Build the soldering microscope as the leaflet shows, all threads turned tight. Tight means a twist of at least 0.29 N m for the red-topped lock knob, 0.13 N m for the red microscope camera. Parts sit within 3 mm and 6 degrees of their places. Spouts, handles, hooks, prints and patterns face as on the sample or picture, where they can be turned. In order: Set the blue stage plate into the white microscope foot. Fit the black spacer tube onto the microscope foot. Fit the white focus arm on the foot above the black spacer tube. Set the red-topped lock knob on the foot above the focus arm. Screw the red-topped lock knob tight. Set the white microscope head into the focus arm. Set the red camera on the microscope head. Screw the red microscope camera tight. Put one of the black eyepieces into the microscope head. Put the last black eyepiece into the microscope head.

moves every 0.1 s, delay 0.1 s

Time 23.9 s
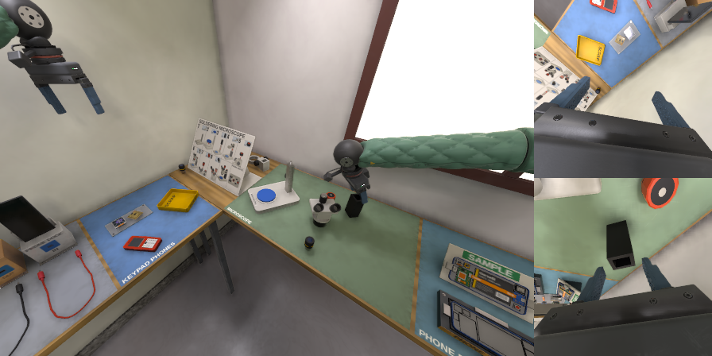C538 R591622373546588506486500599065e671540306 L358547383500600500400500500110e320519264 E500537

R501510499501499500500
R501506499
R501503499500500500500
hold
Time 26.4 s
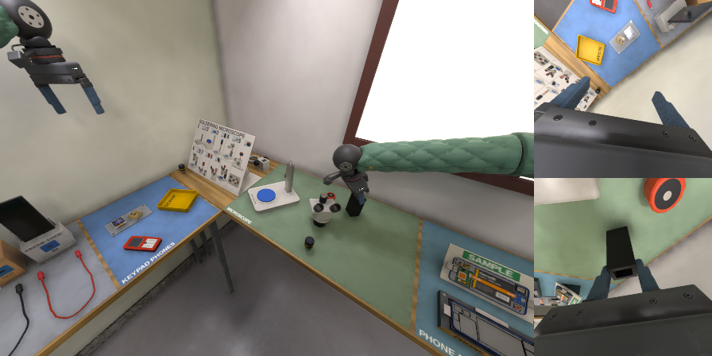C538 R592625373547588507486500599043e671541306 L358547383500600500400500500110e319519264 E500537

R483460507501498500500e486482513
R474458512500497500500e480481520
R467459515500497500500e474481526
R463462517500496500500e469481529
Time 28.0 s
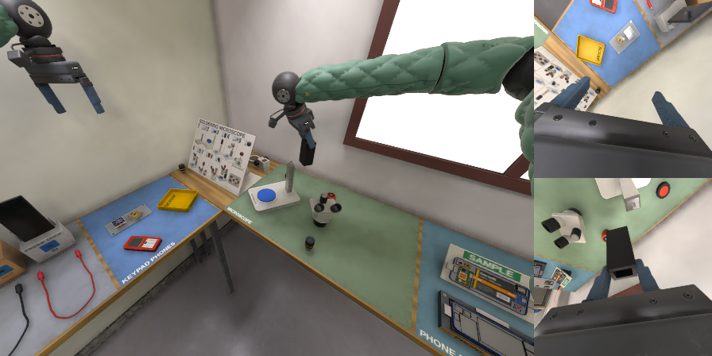C538 R539578397545588514469500595043e627510334 L359547382500600500400500500110e320518264 E500537

R475495511500498500500e470502516
R484502507
R493507503
R499506500
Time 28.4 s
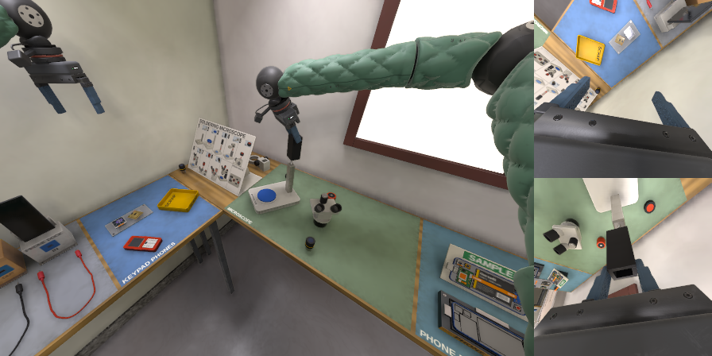C538 R528577402545588516466500594043e618509339 L359548382500600500400500500110e321518264 E500537

R501502499
hold
hold
hold
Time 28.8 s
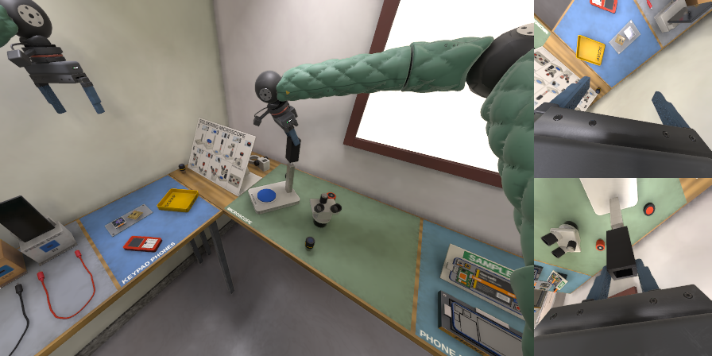C538 R527579402544588516466500594043e617510340 L359547382500600500400500500110e320518264 E500537

hold
hold
hold
hold
hold
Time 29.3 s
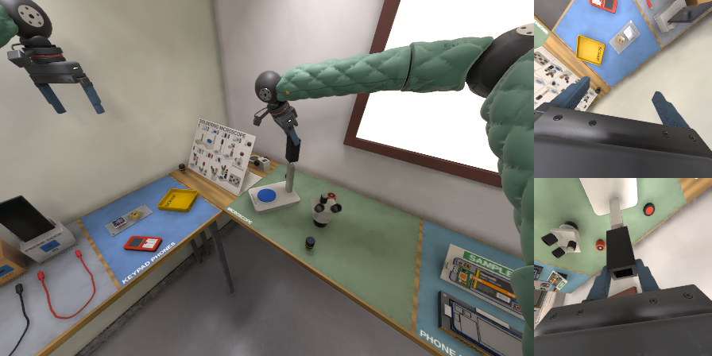C538 R527579402545588516466500594043e617510340 L359547382500600500400500500110e320518264 E500537

R501497498
hold
R502498498
hold
hold
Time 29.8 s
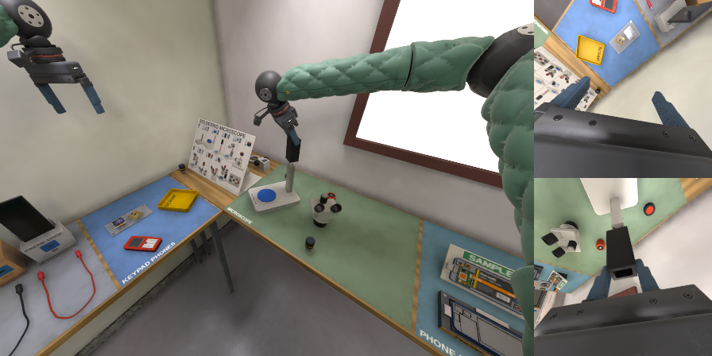C538 R528579402544588516466500594043e617510340 L359547382500600500400500500110e320518264 E500537

R501499499
R500500499
R500503499
R501505499
R501508498
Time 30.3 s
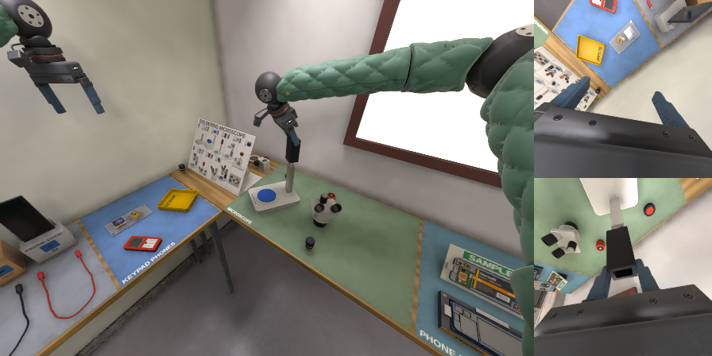C538 R527580402544588516466500594043e617511340 L359547382500600500400500500110e320518264 E500537

R501509498
R501509499
R501509499
R501512499
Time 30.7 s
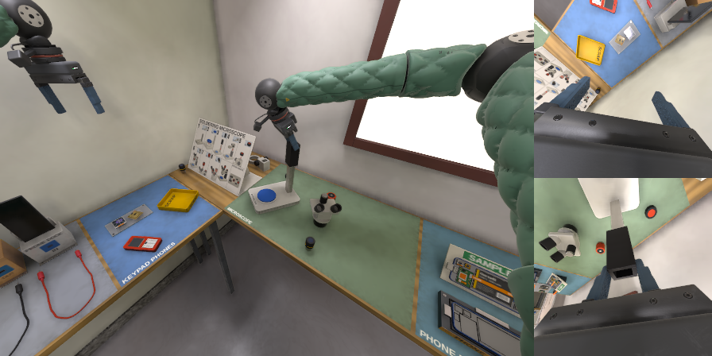C538 R527584402544588516466500594043e617513341 L359547382500600500400500500110e320518264 E500537

R501516498
R501522498
R501527498e493516509
R502531498e491518510
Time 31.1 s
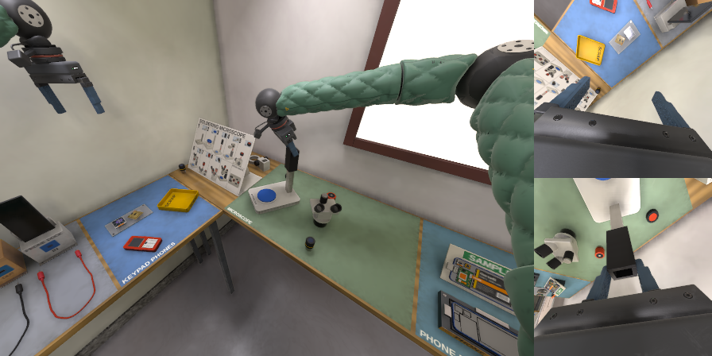C538 R527593402544588517466499594043e617517342 L359547382500600500400500500110e320518264 E500537

R501532498e492520510
R501535498e492522510
R501533498e491522510
R501530498e492521509
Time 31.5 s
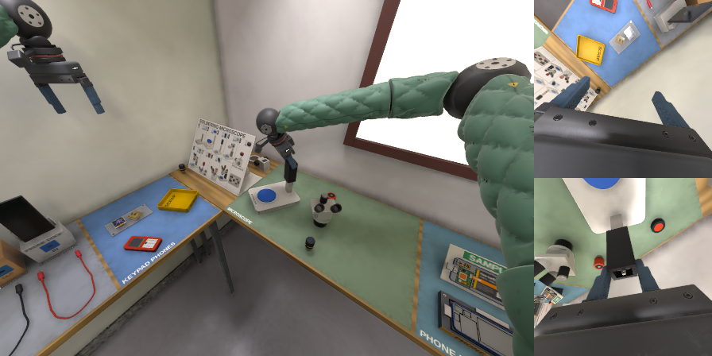C538 R527607402544588516466500594043e616523345 L359547382500600500400500500110e320518264 E500537

R501525498e492518508
R501519498e493516507
R501513498e493512506
R501507498500500500500e493509505
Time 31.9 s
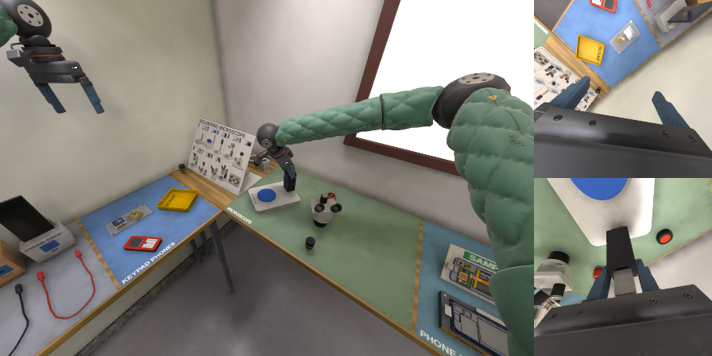C538 R527620402544588516466500594043e615530347 L359547382500600500400500500110e320518263 E500537

R501503498e494507504
R501501498e495504503
hold
hold
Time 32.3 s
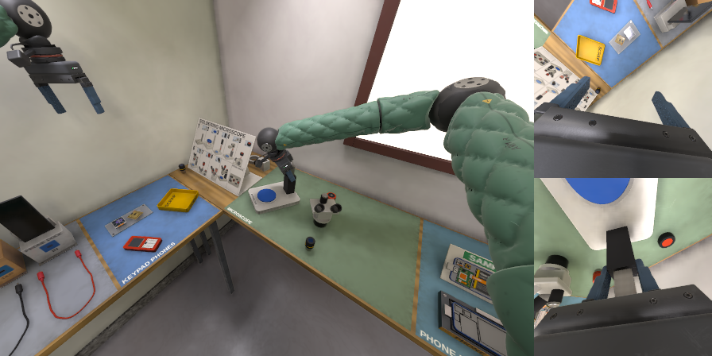C538 R527622402544588516466500594043e614531347 L359547382500600500400500500110e320518263 E500537

R501498499
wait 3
R501498499500500500513
hold
hold
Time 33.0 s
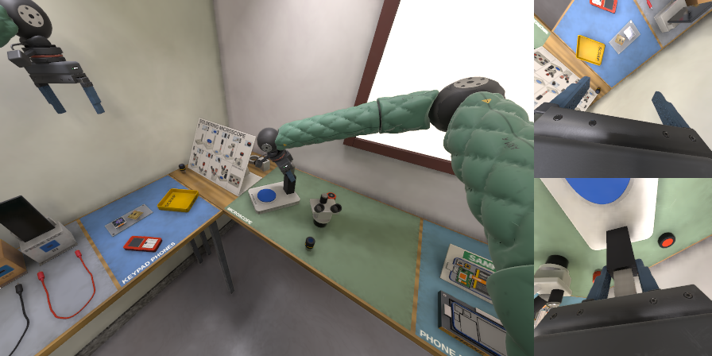C538 R527623402544588516466500594045e614531348 L359547382500600500400500500110e320518264 E500537

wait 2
R501498498
R501495498
R501488499
R501480499
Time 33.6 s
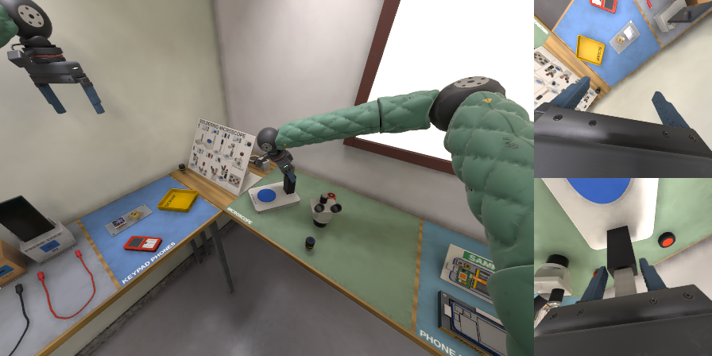C538 R527622402544588516466500594056e614531347 L359547382500600500400500500110e320518264 E500537

R501469498500505502500
R501459498499511505507
R500452501498517507500
R501448505499521508500e499488497
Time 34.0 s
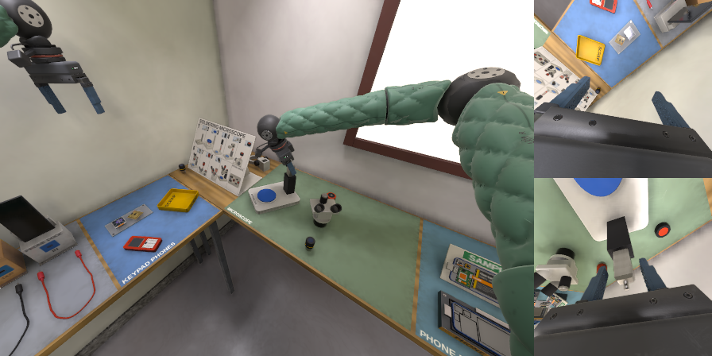C538 R527610402542590512473500596056e616526345 L359547382500600500400500500110e320518264 E500537

R501453514499523509500e495490499
R501461525500525510500
R501484536501524509500
R502507545501521508500
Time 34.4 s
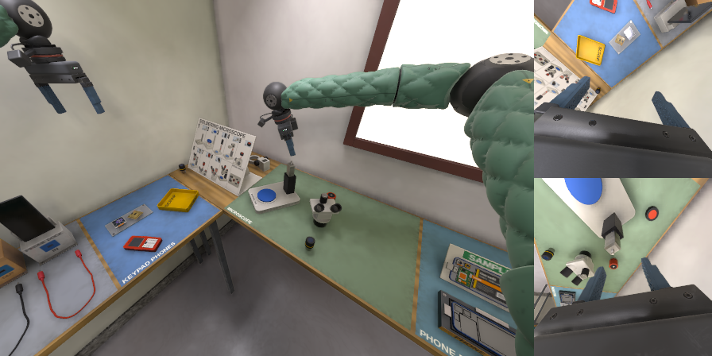C538 R527590409532595498507500600063e617521344 L359547382500600500400500500110e320518264 E500537

R498524547502518507500
R493531546503518507500
R485533541503517506500
R479534538504517506500
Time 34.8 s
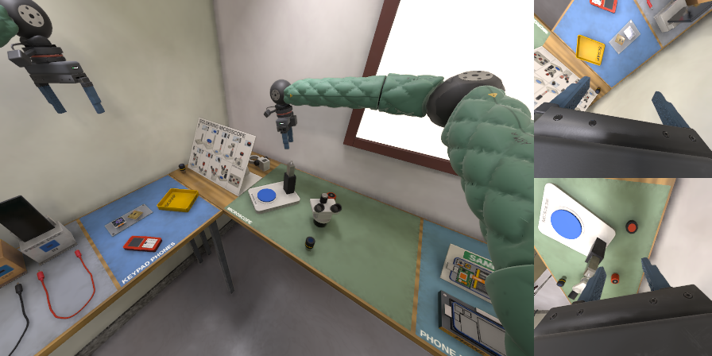C538 R525597428519598492536501593063e610530348 L359547382500600500400500500110e320518264 E500537

R470532534505517506500
R465531530505517505500e452529517
R462532527505517505500e450528515
R464532524506518505500e454528512
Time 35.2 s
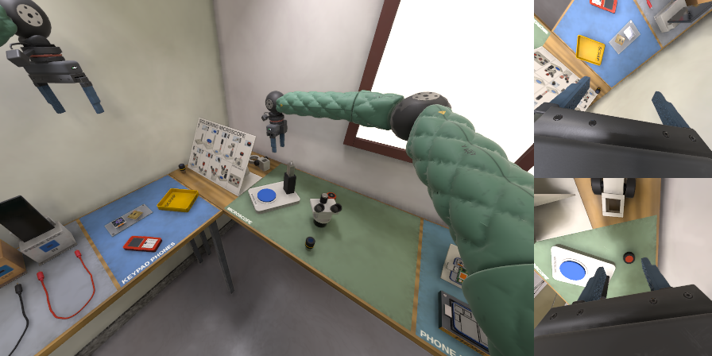C538 R513611444509599493559501580063e596541355 L359547382500600500400500500110e320519263 E500537

R470531519506515504500
R478529514504511503500
R487523508503507502500
R495517503503505502500
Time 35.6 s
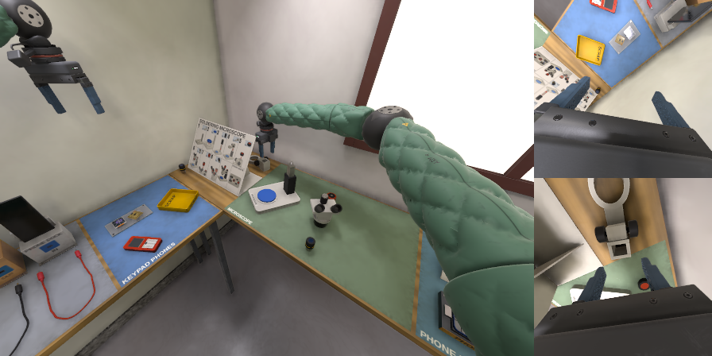C538 R501623452502600497575500566063e583550358 L359548382500600500400500500110e321518263 E500537

R498509500
R500504498
hold
hold
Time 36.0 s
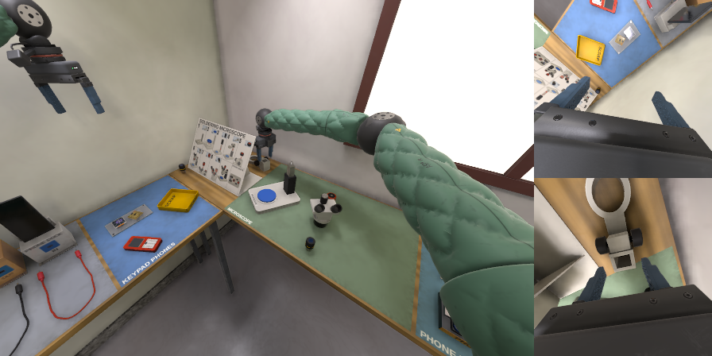C538 R498630454500600500579500562063e581553358 L359547382500600500400500500110e320518263 E500537

R501499499
hold
hold
hold
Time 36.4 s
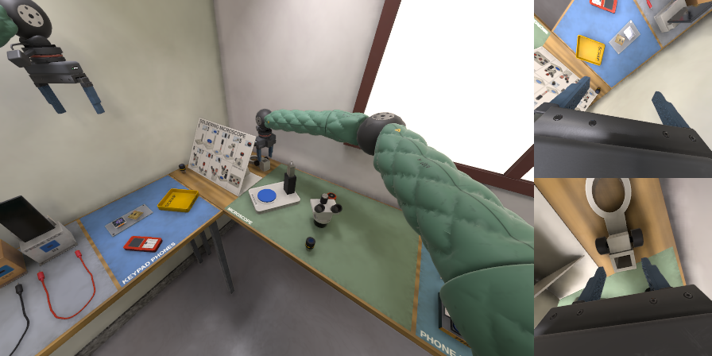C538 R498631454500600500579500562063e582553358 L359548382500600500400500500110e320518263 E500537

R501500499
R501502499
R501507500
R501511500
R501514499
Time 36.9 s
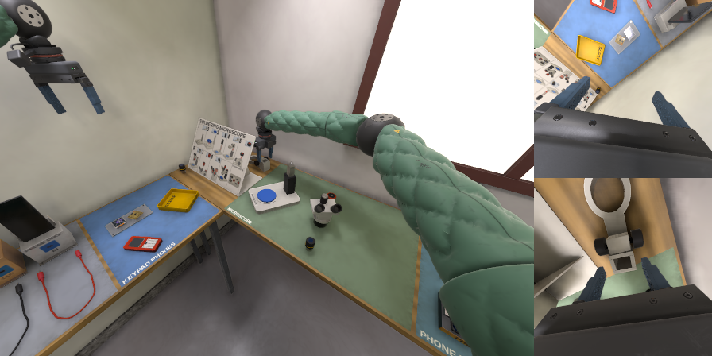C538 R498632454500600500579500562063e581554359 L359548382500600500400500500110e320519263 E500537

R502515499
R502514499
R501511499
R501505499
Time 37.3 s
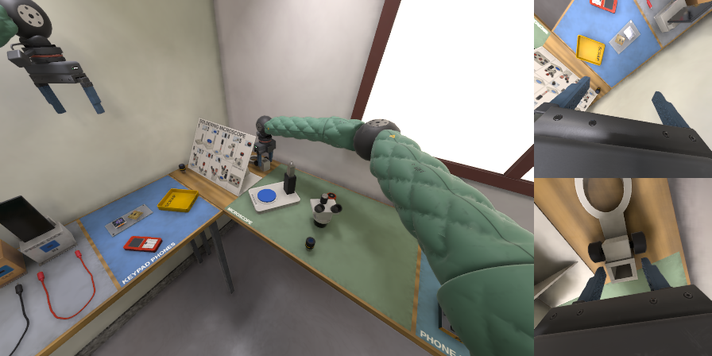C538 R498639454500600500579500562063e580558359 L359548382500600500400500500110e320518263 E500537

R501501498
hold
hold
R501498499500500500470
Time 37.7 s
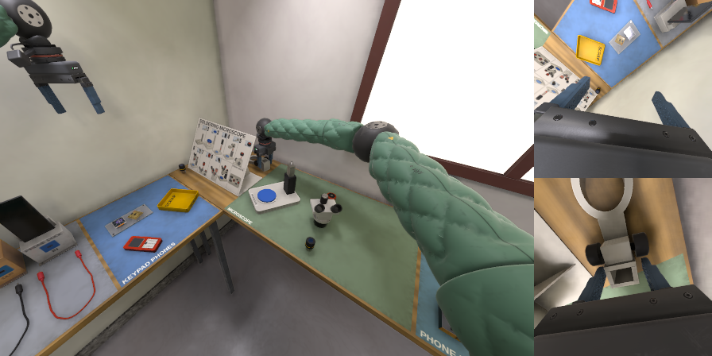C538 R498641454500600500579500562063e580559359 L359548382500600500400500500110e320518263 E500537

hold
hold
hold
hold
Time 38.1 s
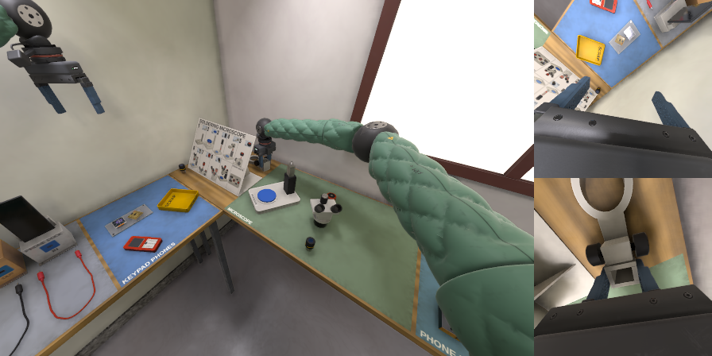C538 R498641454500600500579500562043e580559359 L359548382500600500400500500110e320518263 E500537

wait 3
R501496499
R501493499
R502485498500498500500
R504476497501496500500
R512467492501491501500
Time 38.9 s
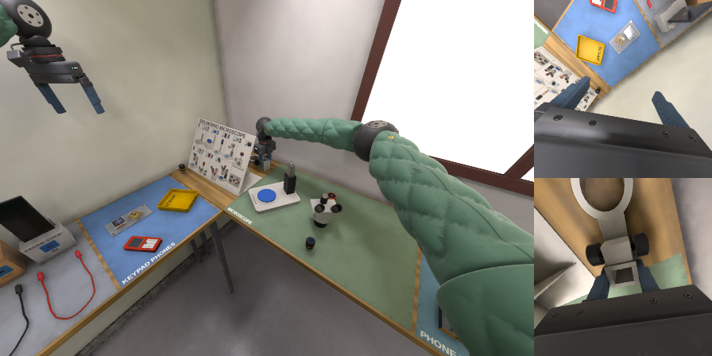C538 R499639454500600499578500563043e580558358 L359548382500600500400500500110e320518263 E500537

R521464486500486501500
R531462482500481501500
R535463478500478500500
R537464476500478500500
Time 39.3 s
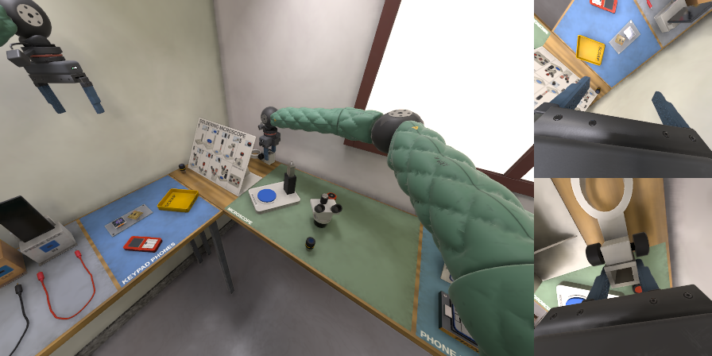C538 R507625449500600500564500577043e593550356 L359547382500600500400500500110e321518263 E500537

R536465473500479500500e536483487
R531467471500480501500
R525468469500481501500
R519471469500482500500
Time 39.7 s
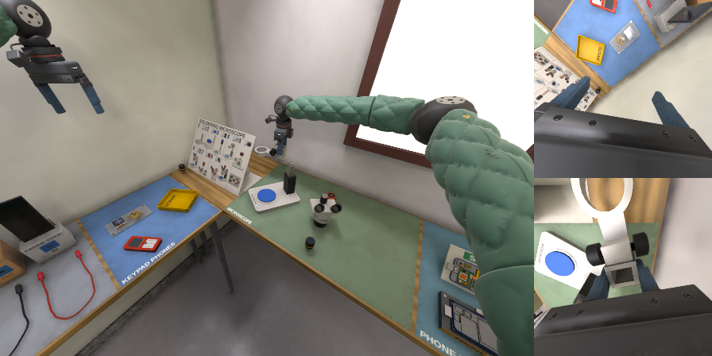C538 R521611438500600500536500593043e612540350 L359547382500600500400500500110e320519263 E500537

R514473470500484500500
R508475470500485500500
R505476471499486500500
R503477471499487500500
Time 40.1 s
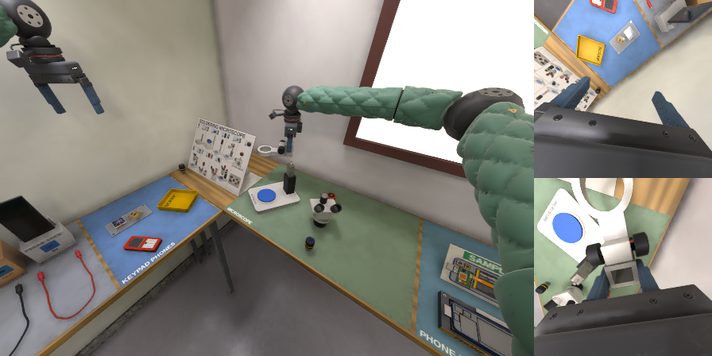C538 R527601427500600501515499599043e624535343 L359547382500600500400500500110e320519263 E500537

R501479469500486501500
R500480468500484501500e508494494
R500481467500482501500e508495494
R500488470500483501500e506499496
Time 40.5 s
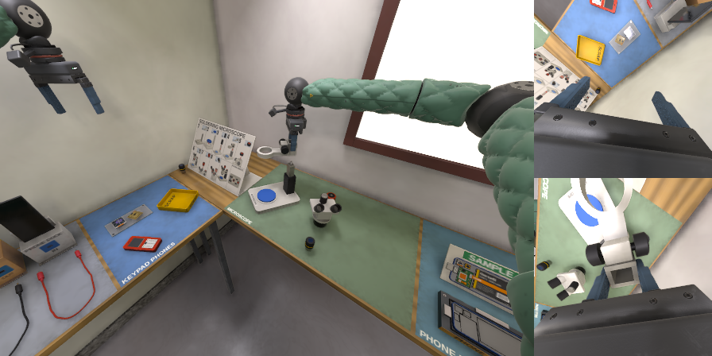C538 R527592413500600500490500599043e631531339 L359547382500600500400500500110e320519263 E500537

R500496474500485500500
R500504483499489500500
R500508492499494501500
R501507497
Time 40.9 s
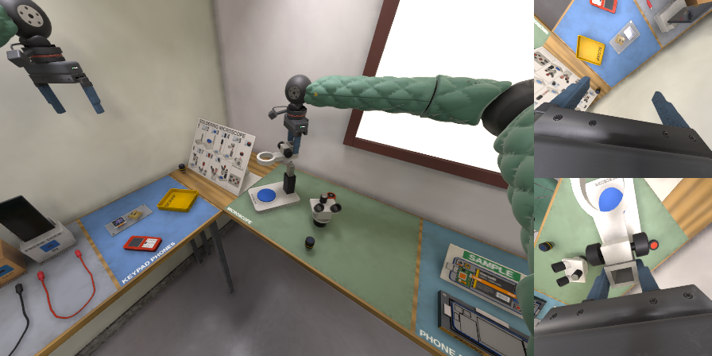C538 R527590403501600501468500595043e635530336 L359547382500600500400500500110e320519264 E500537

R501503498
hold
hold
hold
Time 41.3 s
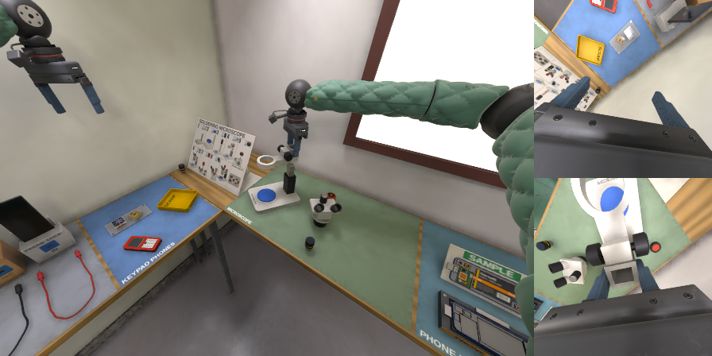C538 R527593402500600500466500594043e636532336 L359547382500600500400500500110e320518263 E500537

hold
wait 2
R501498499
R500498499
hold
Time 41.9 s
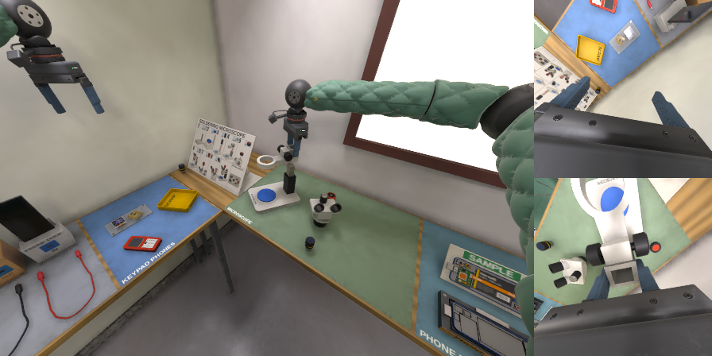C538 R527593402500600500467500594043e636532336 L359547382500600500400500500110e320518264 E500537

hold
hold
R501499499
R501500499
R501503499500499501500
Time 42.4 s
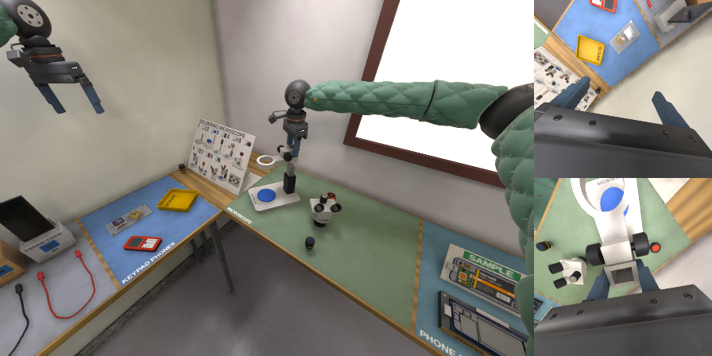C538 R527593402500600500467500594043e636532336 L359547382500600500400500500110e320519264 E500537

R501505499
R502507499
R502508499
R501509498
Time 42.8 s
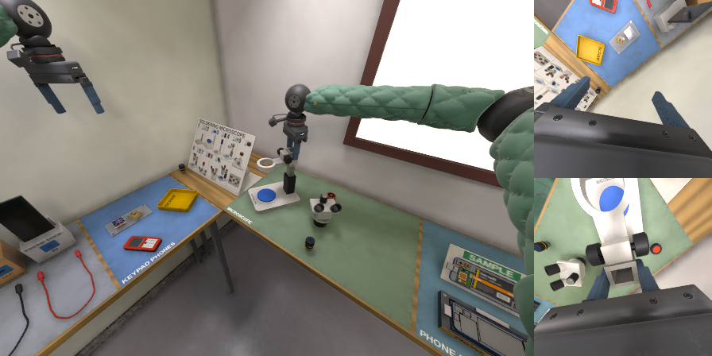C538 R527597402500600500466500594043e636534337 L359547382500600500400500500110e320518264 E500537

R501509498
R501512499
R500515499
R500518499e492509507
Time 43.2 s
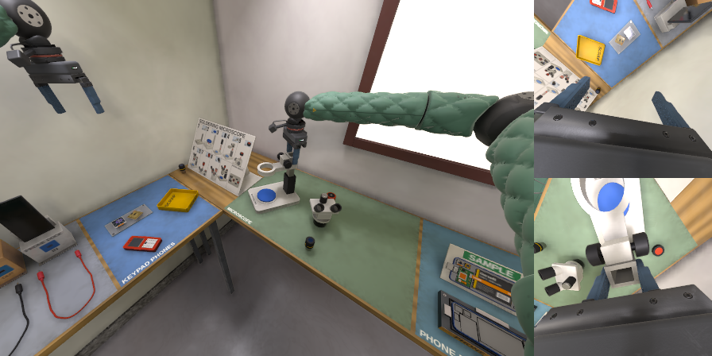C538 R527602402500600500466500594043e636536337 L359547382500600500400500500110e320519264 E500537

R500517499
R501514499
R501512499
R501507499
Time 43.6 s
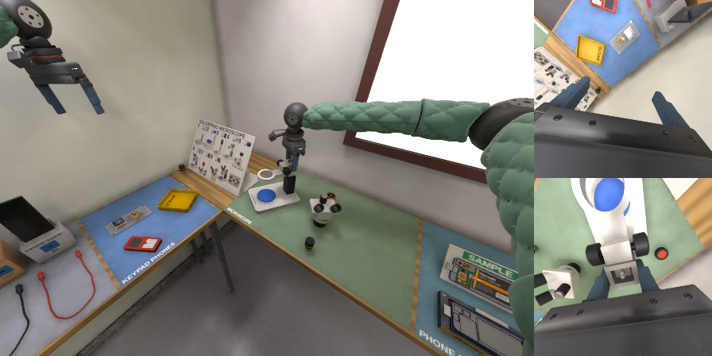C538 R527611403500600500466500594043e636539338 L359548382500600500400500500110e320519264 E500537

R501503499
hold
R500500499
hold
hold
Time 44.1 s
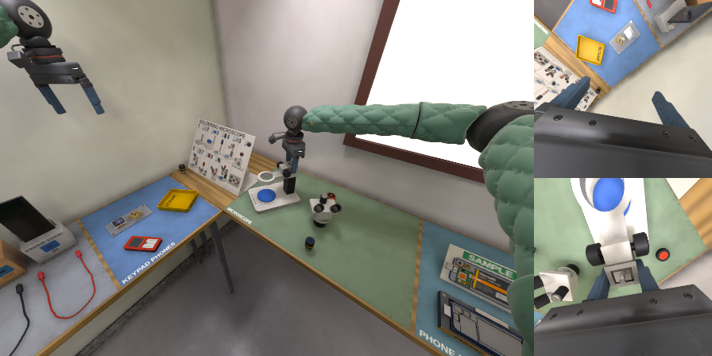C538 R527613403500600500466500594043e636541339 L359548382500600500400500500110e320519264 E500537

R501498499
hold
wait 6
R501498499500500500513
hold
